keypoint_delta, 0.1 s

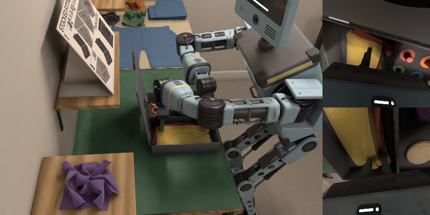R 231 1092 1081, 2 97 -24, -9 24 97, 26. L 37 1091 1069, -2 97 -25, -10 24 96, 26. Base. Camera 1126, 2 67 74, 100 -3 0

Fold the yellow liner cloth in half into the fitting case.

R499484504500501500500501501 L500485504499500501499500501 B500500500
